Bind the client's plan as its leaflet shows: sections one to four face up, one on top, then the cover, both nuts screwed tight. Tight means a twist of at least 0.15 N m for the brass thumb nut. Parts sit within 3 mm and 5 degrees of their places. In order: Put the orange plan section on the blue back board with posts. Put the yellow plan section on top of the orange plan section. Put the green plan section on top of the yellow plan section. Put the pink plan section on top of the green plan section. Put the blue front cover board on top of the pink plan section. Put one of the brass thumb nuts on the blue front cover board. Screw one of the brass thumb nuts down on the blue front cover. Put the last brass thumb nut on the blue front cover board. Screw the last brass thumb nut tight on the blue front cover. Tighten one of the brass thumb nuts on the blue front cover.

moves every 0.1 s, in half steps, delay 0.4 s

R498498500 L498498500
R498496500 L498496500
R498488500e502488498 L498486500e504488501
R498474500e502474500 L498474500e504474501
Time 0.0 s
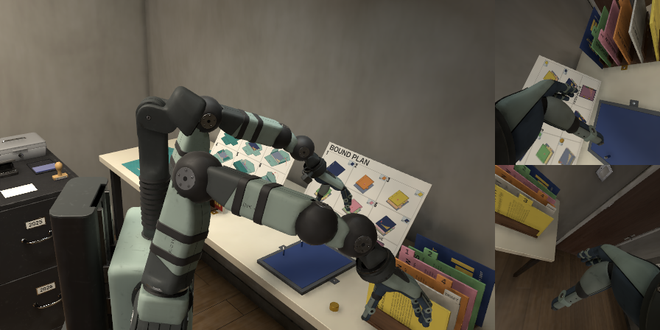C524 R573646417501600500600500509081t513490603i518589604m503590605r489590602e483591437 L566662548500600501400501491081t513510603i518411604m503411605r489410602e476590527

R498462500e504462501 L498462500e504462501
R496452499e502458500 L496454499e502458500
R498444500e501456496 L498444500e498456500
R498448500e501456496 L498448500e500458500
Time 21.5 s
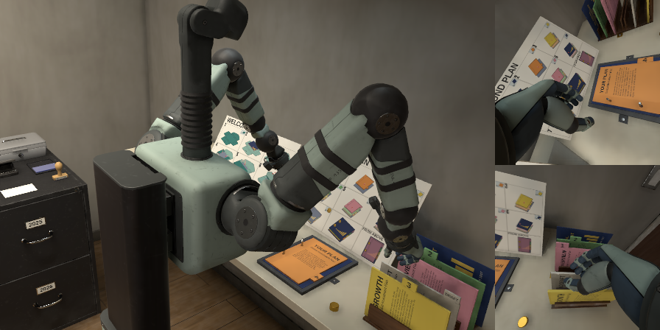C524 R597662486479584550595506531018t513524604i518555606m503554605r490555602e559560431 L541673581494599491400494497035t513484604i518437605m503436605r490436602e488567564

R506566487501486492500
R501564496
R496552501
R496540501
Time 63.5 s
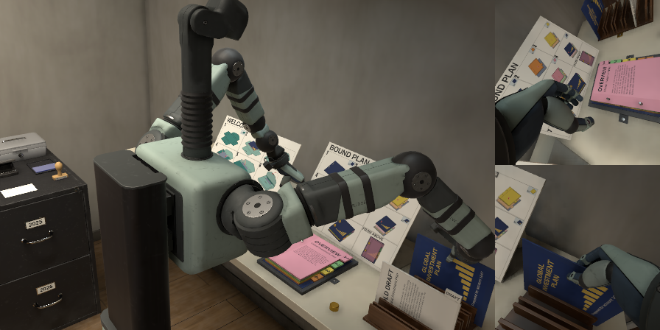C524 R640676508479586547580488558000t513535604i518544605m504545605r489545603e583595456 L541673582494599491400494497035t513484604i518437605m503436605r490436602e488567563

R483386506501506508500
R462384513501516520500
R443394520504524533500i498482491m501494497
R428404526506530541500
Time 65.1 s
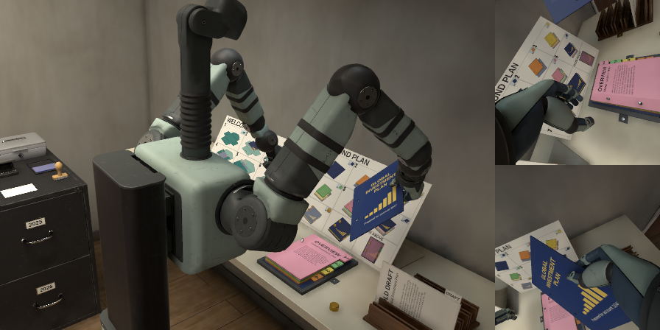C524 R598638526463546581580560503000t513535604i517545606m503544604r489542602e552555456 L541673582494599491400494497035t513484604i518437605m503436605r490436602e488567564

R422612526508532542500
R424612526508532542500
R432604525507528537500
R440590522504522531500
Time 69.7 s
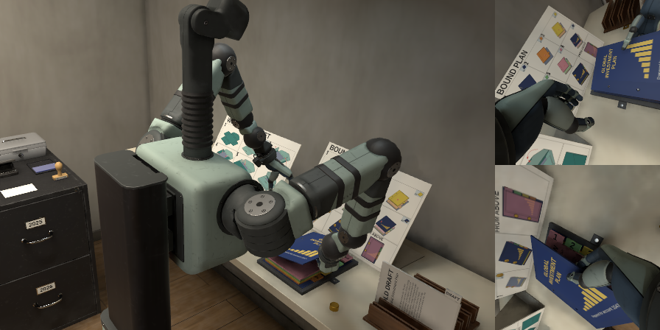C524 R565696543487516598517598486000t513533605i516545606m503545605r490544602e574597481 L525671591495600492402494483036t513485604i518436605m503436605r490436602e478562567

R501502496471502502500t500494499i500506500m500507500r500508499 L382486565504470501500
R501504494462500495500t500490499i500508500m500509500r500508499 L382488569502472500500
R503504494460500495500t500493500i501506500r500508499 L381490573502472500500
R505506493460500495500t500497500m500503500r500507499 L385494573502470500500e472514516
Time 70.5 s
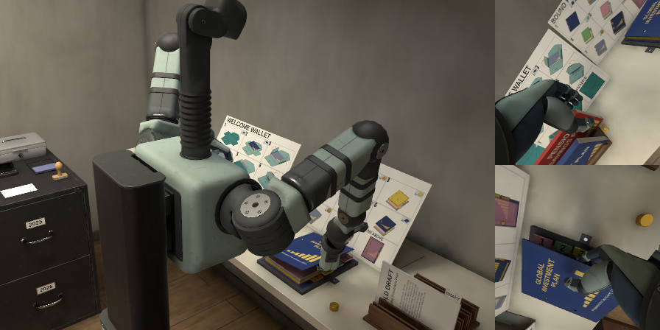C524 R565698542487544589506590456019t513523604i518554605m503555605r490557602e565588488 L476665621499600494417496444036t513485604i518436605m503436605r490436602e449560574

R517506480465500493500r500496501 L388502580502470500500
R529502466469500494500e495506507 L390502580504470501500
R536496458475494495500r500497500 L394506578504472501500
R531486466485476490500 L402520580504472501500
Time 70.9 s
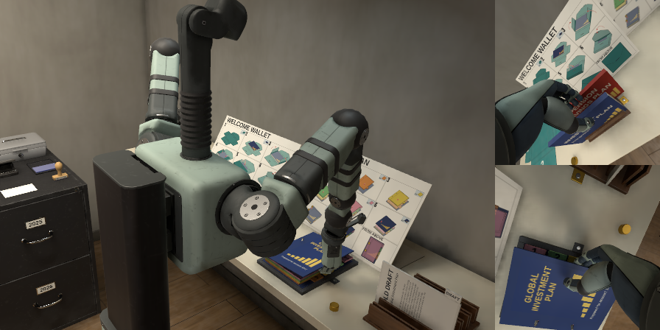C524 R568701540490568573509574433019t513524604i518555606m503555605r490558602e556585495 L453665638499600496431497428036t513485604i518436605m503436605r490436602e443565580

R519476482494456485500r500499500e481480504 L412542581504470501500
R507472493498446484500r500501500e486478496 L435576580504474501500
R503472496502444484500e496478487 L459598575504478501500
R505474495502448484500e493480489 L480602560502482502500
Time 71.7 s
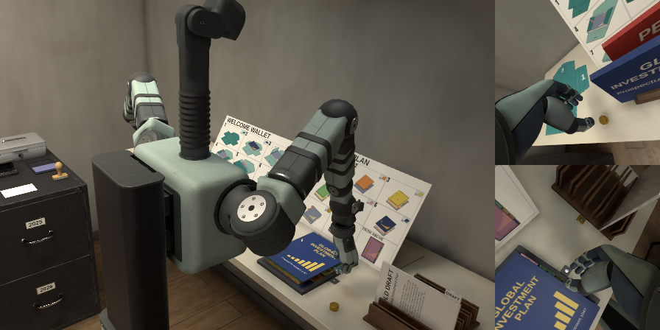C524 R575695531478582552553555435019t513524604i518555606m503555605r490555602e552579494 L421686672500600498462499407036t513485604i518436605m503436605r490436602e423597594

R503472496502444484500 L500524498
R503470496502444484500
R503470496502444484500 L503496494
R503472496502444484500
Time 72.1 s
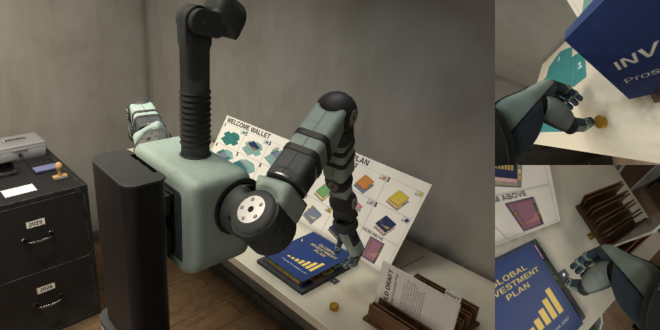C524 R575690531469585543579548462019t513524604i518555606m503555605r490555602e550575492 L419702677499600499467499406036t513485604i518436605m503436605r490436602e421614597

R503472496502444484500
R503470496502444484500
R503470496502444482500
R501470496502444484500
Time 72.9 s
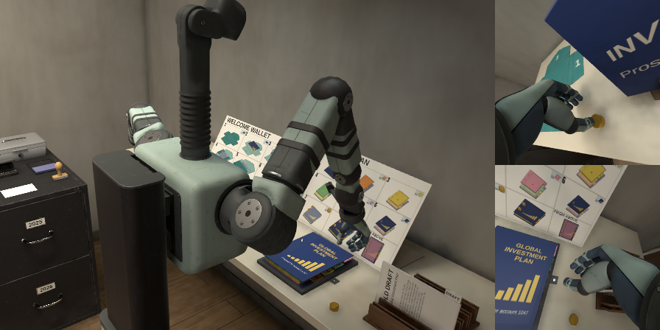C524 R576678530466593517590527535019t513524604i518555606m503555605r490555602e546566485 L420703677500600500467500406036t513485604i518436605m503436605r490436602e421615597

R501470496502444484500
R499472496502444484500
R501472496502444484500
R501470496502444484500
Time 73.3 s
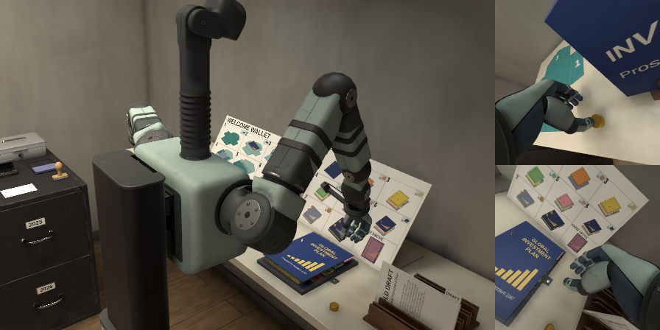C524 R577672529473596505570516569019t513524604i518555606m503555605r490555602e547563480 L420703677500600500467500406036t513485604i518436605m503436605r490436602e421615597

R501470496502444484500e501494490
R499478496502458488500e501496496
R499490496501480494500
hold
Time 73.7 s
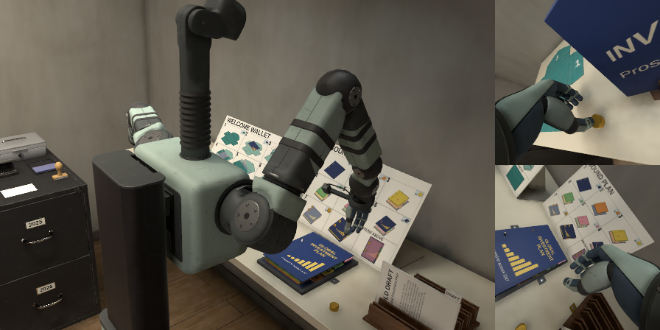C524 R577666528484599498539508592019t513524604i518555606m503555605r490555602e548561476 L420703677500600500467500406036t513485604i518436605m503436605r490436602e421615597

hold
hold
hold
hold
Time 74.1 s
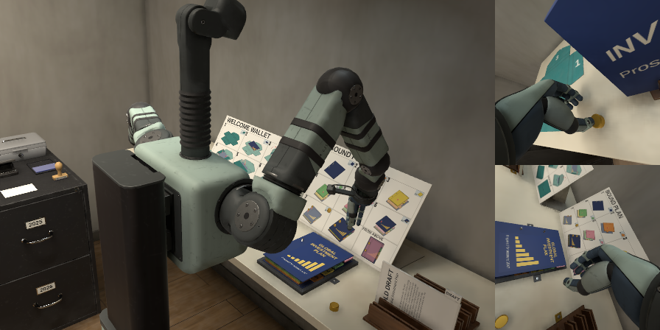C524 R577663528491599496521506598019t513524604i518555606m503555605r490555602e548560475 L420703677500600500467500406036t513485604i518436605m503436605r490436602e421615597

R501500496 L501496494
L501494492
R501500496
L501494494
hold
L501496496
L499498494
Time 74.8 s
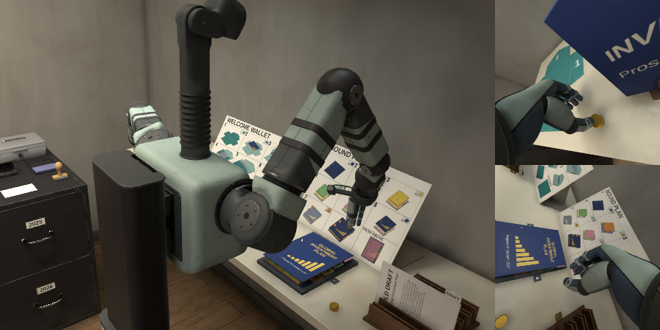C524 R577663528490599496521506598019t513524604i518555606m503555605r490555602e548560475 L420703676500600500467500406036t513485604i518436605m503436605r490436602e421614597

L493506481
L486516472
L489522476
L494524487
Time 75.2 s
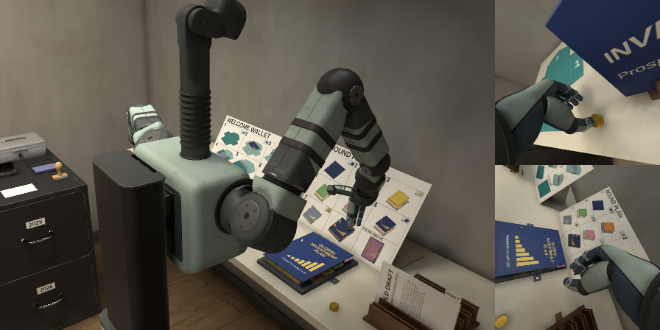C524 R577663528490599496521506598019t513524604i518555606m503555605r490555602e548560475 L420703676500600500467500406036t513485604i518436605m503436605r490436602e421614597

L499524494
L499522496
L500512498
L501502496
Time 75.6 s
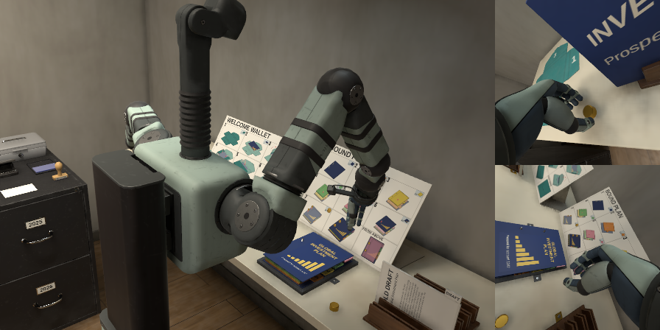C524 R577663528490599496521506598019t513524604i518555606m503555605r490555602e548560475 L418707672500600500467500406036t513485604i518436605m503436605r490436602e420615596

hold
hold
L501498496t500498500i500503500m500502500r500502500
L501500496t500494500i500506500m500505500r500506500
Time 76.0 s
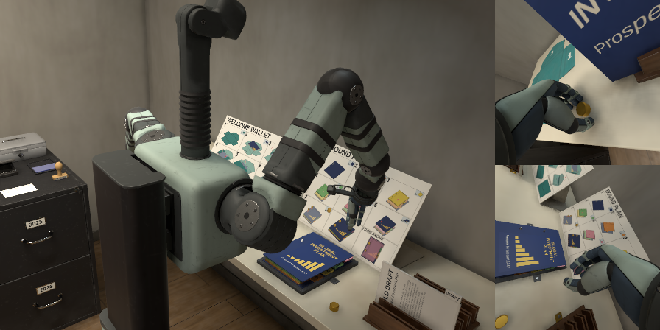C524 R577664528490599496521506598019t513524604i518555606m503555605r490555602e548560475 L418711672499600500467500406036t513485604i518436605m503436605r490436602e419619596

Lt500491500i500509500m500509500r500509500
L501498496t500489500i500511500m500510500r500511500
Lt500490500i500506500r500505500
Lt500501500i500502500m500501500r500505500
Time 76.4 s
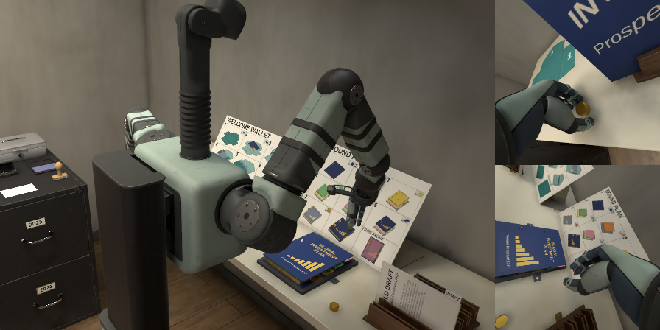C524 R577663528490599496521506598019t513524604i518555606m503555605r490555602e548560475 L418711672500600500467500406033t513483604i518438606m504438605r490438602e419619596

Lt500495498i500504498m500501499r500504500
Lt501489496i500507497m500503498
Lt501484495i500509497m500504498
L501494496
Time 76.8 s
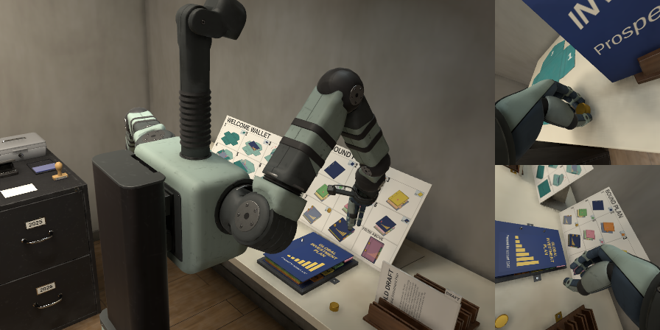C524 R577663528490599496521506598019t513524604i518555606m503555605r490555602e548560475 L418711672500600500467500406020t513477605i518445606m503445606r490447602e419619596

L501472496t500491498i499506499
Re500502502 L503442496e510448503
L503414490e520422503
L502398484500502500500
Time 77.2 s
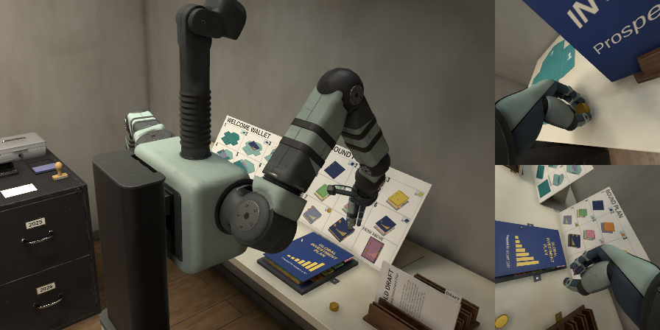C524 R577664528490599496521506598019t513524604i518555606m503555605r490555602e548560475 L418711672499600500467500406018t513476604i518446605m503445605r490451602e419619596

L502384474500506500500t501489497i500507498m500505499
L503374464500508500500t501487496
L515376452500512500500t501486495i499508497
L530388440498516500500t501486496m501506498
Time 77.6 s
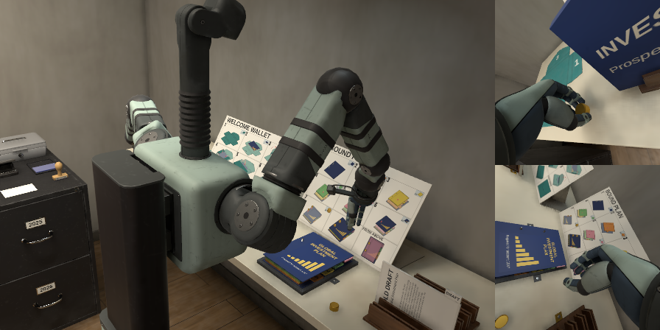C524 R577663528490599496521506598019t513524604i518555606m503555605r490555602e548560475 L419696671500600500466500406018t513476604i518446605m503445605r490451602e423604596

L558416427498522500500t501486496i499509497m501507497r500501500
L582448416500526500500
L597476412500530500500
L601492411498530502500
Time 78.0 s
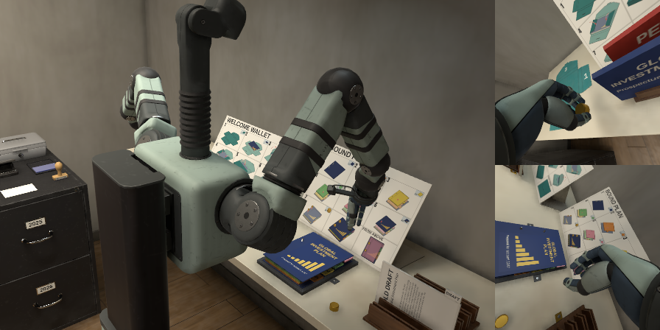C524 R577663528490599496521506598019t513524604i518555606m503555605r490555602e548560475 L422671662500600501459501409017t513475604i517446605m503445606r490451602e429581590

L601498411498530502500
L601498409498530500500
L601498409498530498500
L603498407500530500500
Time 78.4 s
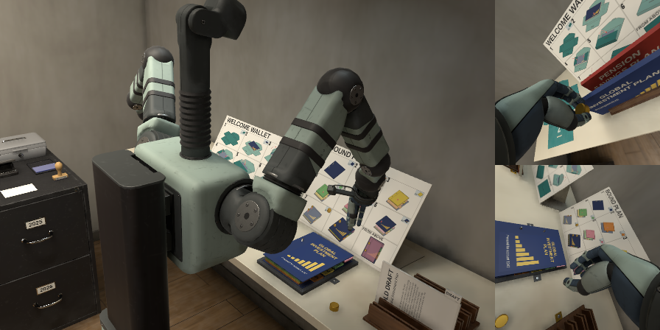C524 R577664528490599496521506598019t513524604i518555606m503555605r490555602e548560475 L440664645500600501442500419017t513476604i518447605m503445605r490452602e441568583

L601500409500530500500
L601502411500530500500
L599508411498530500500
L599514411498530500500t501490498i500506499m500505499
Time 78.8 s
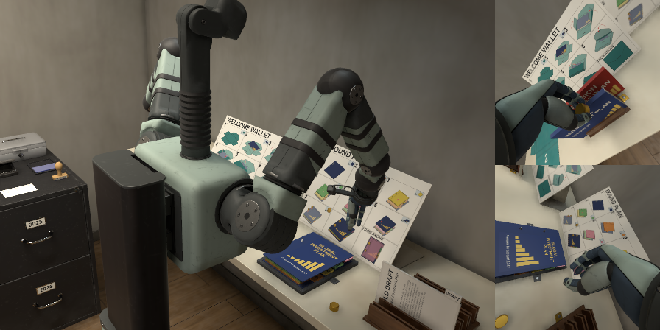C524 R577663528490599496521506598019t513524604i518555606m503555605r490555602e548560475 L462664626500600500426500433017t513476604i518447605m503445605r490452602e453561576

L597520412500528500500t501488497i500507498m500506498
L597526412500528500500t501490497i500506498m501505498
L594532414500528500500i499506498
L594536414500528498500t501489497e563522484
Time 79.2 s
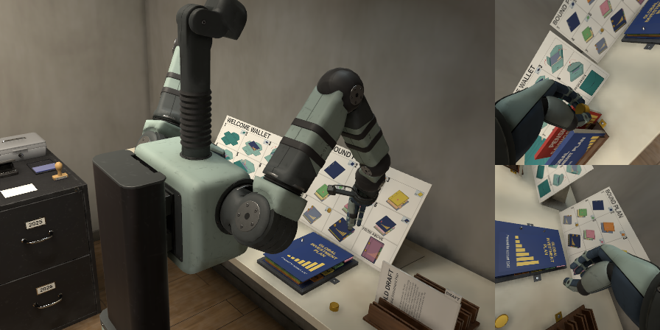C524 R577664528490599496521506598019t513524604i518555606m503555605r490555602e548560475 L482666608499600500413500450018t513476604i518447605m503445605r490452602e465559569

L594536414500528498500e565524479
L592534416500526500500t501488497
L594534414500528500500t501487496i500507498m500506498
L594536414500528500500t501485496i500508498
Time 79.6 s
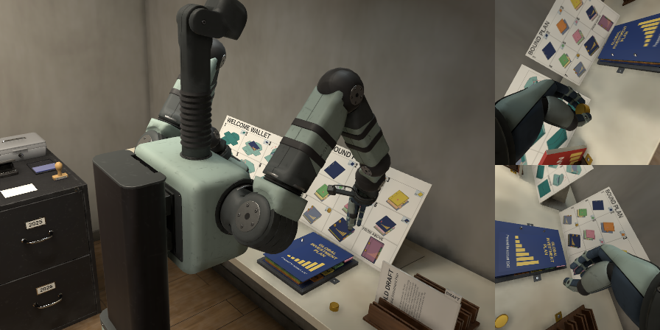C524 R577664528490599496521506598019t513524604i518555606m503555605r490555602e548560475 L503673589499600500405500469018t513476604i518447605m504445605r490452602e479562565

L592538416500526500500e560532462
L585540423500526498500e541532483
L560546446500518498500m500507497e524538517
L534552470500510498500e520544531
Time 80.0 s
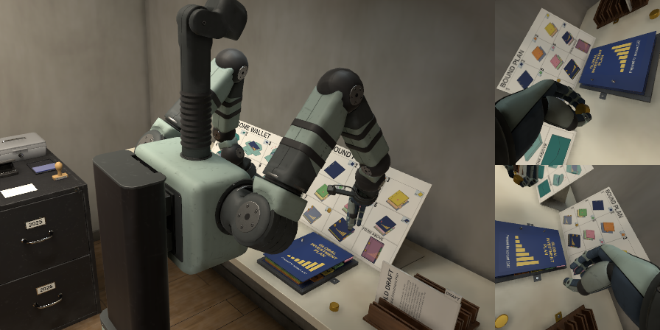C524 R577664528490599496521506598019t513524604i518555606m503555605r490555602e548560475 L523681571499600500401499488018t513476604i518447605m503445605r490452602e495568555

L512532489
L500512498t501488497i499507498m501506498
L498500498500500500500t501490497i499506498
L498498498
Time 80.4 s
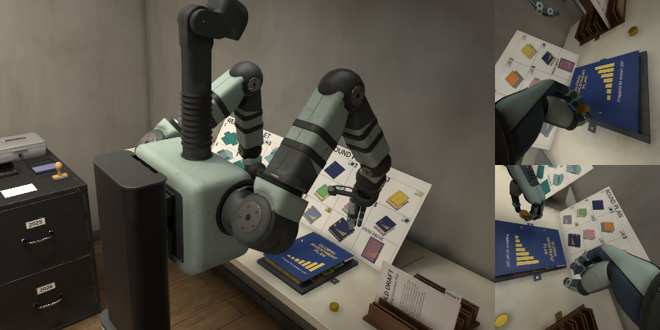C524 R577664528490599496521506598019t513524604i518555606m503555605r490555602e548560475 L536691559500600500400500502017t513476604i518447605m503445605r490452602e501575556

Lm500505498
hold
hold
hold
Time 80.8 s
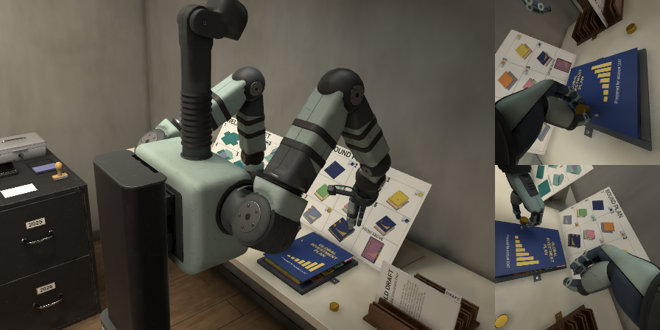C524 R577663528490599496521506598019t513524604i518555606m503555605r490555602e548560475 L537693559500600500400500502018t513476604i518447605m504446605r490452602e502577557

hold
L496500501
hold
L496500501
hold
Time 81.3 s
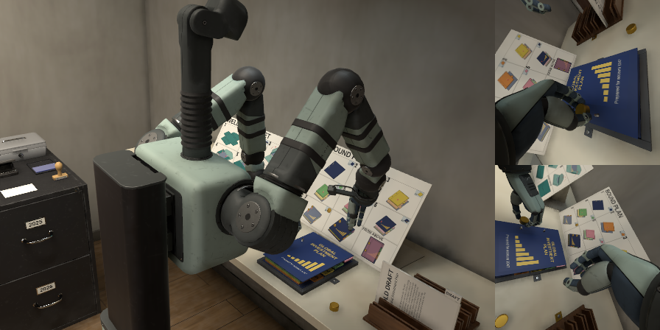C524 R577664528490599496521506598019t513524604i518555606m503555605r490555602e548560475 L537693559500600500400500502018t513476604i518447605m503446605r490452602e502577557

hold
L498510498
L496520497
L496526497
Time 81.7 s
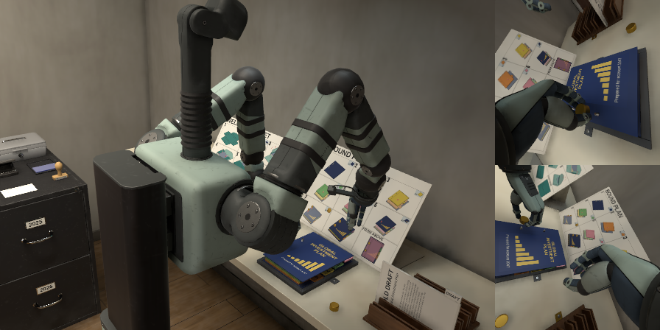C524 R577664528490599496521506598019t513524604i518555606m503555605r490555602e548560475 L536693559500600500400500502018t513476604i518447605m503446605r490452602e502577557

L498524500
L496520497
L496516497
L498512498
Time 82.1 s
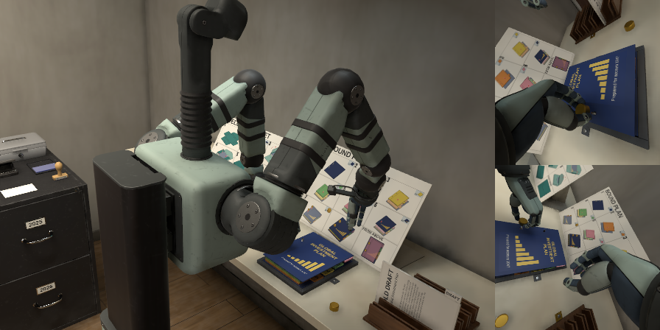C524 R577664528490599496521506598019t513524604i518555606m503555605r490555602e548560475 L536697559500600500400500502018t513476604i518447605m503446605r490452602e504580559

L500510500
L498510500
L498510500t499489497i499505499m501505498
hold
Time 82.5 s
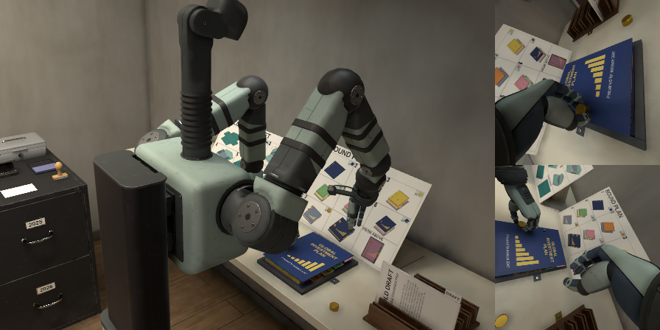C524 R577664528490599496521506598019t513524604i518555606m503555605r490555602e548560475 L536701559500600500400500502018t513476604i518447605m503446605r490452602e505584560

L498502500500506500500t499487496i499506498
L498502500500530500500t500486496i500507498m500506498
L498502500500556500500t500484495i500508497
L498502502500570500500i500508498
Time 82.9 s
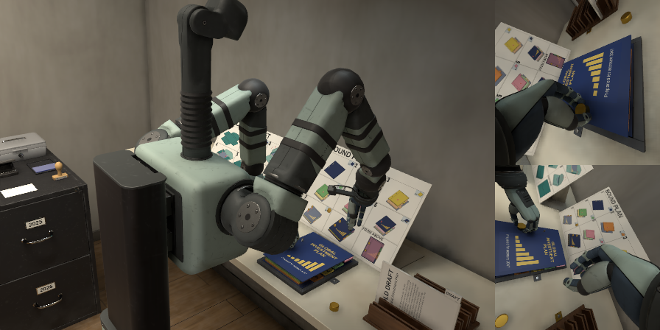C524 R577663528490599496521506598019t513524604i518555606m503555605r490555602e548560475 L536702559500600500400500502018t513477604i518447605m503446605r490452602e506586561

L498502502500572500500m501506498
L498502502500572500500i499507498
L498502502500568500500
L498502502500546500500
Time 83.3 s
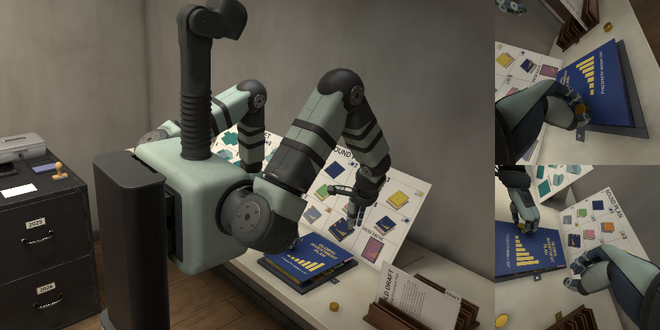C524 R577663528490599496521506598019t513524604i518555606m503555605r490555602e548560475 L536702559500600500406500534017t513476604i518448605m503446605r490452602e504588565

hold
hold
hold
L498498500
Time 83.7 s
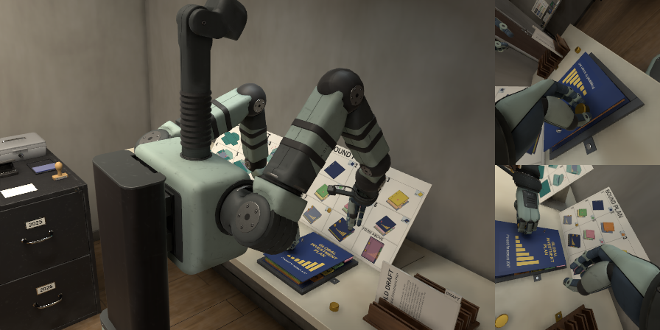C524 R577664528490599496521506598019t513524604i518555606m503555605r490555602e548560475 L535702559500600500430500571017t514476604i518447605m504446605r490452602e504591567

hold
hold
hold
Lt498485496
hold
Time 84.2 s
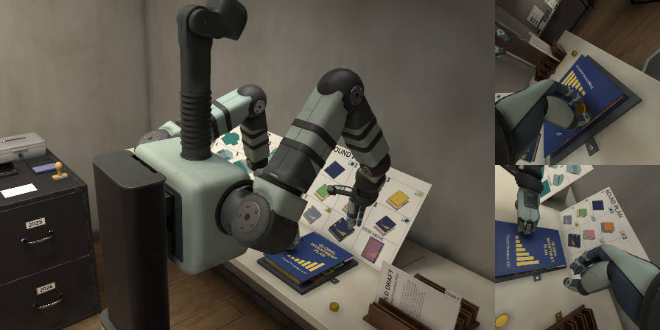C524 R577664528490599496521506598019t513524604i518555606m503555605r490555602e548560475 L535702559500600500431500572017t514476604i518447605m504446605r490452602e504591567

hold
hold
Lt499489497i500506498m500505498
L500502500t500497499i500502499m500501499
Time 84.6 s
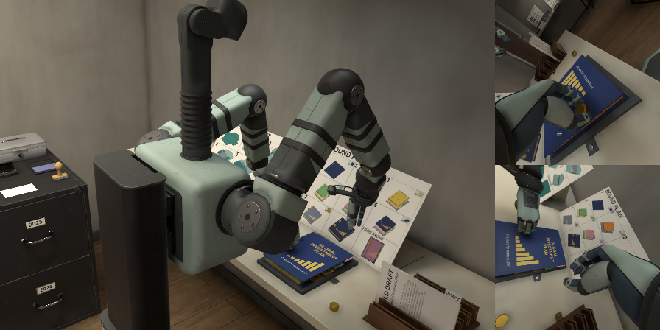C524 R577663528490599496521506598019t513524604i518555606m503555605r490555602e548560475 L535702559500600500431500572017t513476604i518447605m504446605r490452602e504591567

Lt500501500i500499500m500499500
Lr500499500
Lt500501500i500499500m500499500r500498500
Li500499500m500499500
Lt500502500i500498500m500497500r500497500
Li499498500m500498500
Lm500499500
Li500499500r500498500
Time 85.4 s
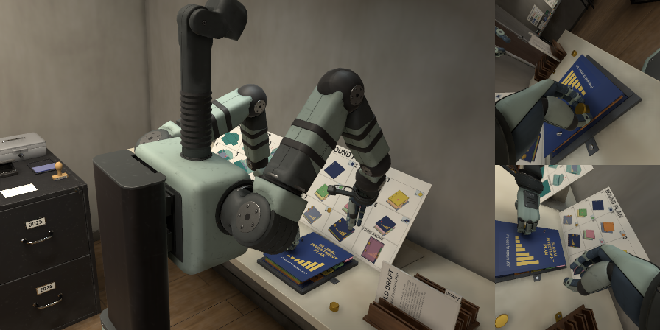C524 R577664528490599496521506598019t513524604i518555606m503555605r490555602e548560475 L535703559500600500431499572022t513478605i518444605m503443605r490450602e505591567

L498498500r500496500
L498496500t499500500r500494500
L502496500r500495500
L515496494500498500500
L525498495500494500500
L520498517500492498500
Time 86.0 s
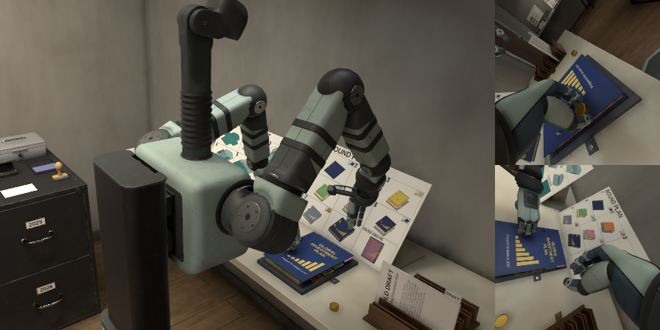C524 R577664528490599496521506598019t513524604i518555606m503555605r490555602e548560475 L535702560500600500431499572025t513480605i518442606m503442605r490445602e504591567

L504498533498492498500t500495499
L476500525500492500500
L453500502500494500500
L447498471500494500500
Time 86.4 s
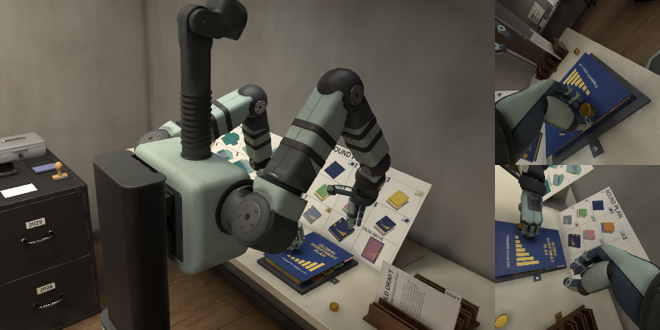C524 R577663528490599496521506598019t513524604i518555606m503555605r490555602e548560475 L539702560500600500428500570028t512483605i518442606m503442605r490442602e505591567

L445500446500494502500
L460500438500494502500t500500501i500511498
L485500446500494502500i500504499m501509498
L518500472500494500500i500501500r501506499
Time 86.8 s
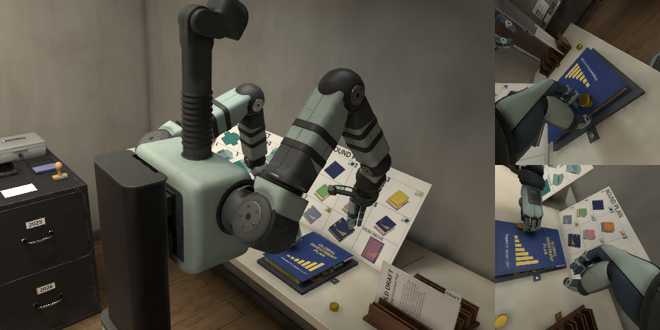C524 R578664528490599496521506598019t513524604i518555606m503555605r490555602e548560475 L534702562501600500425501566030t513479604i517433606m503439606r490442602e502590569

L542500500500492500500i500499501m500501500
L552500531500492502500i500499500
L544500550500494500500t500500499m500499500r500499500
L520498557500494500500r500499500
